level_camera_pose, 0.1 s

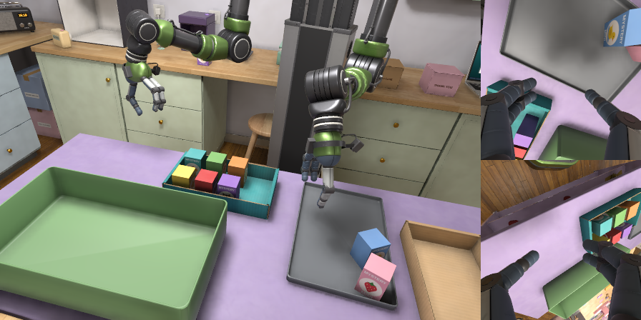R -258 429 876, 28 89 -37, 81 -42 -40, 65, tips 0 -42 141, 12 40 142, -12 40 142. L 203 455 563, 0 100 0, 10 0 -99, 74, tips 0 47 145, 12 -45 146, -12 -45 146. Base. Camera 577, 3 57 82, 100 -6 0
R435607469528589463581458460065t500500500i500500500m500500500 L551614391500600500510500401074t500500500i500500500m500500500 B500500500

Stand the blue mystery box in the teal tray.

R435607469528589463582458460064t500500501 L568614376500600500523500403075
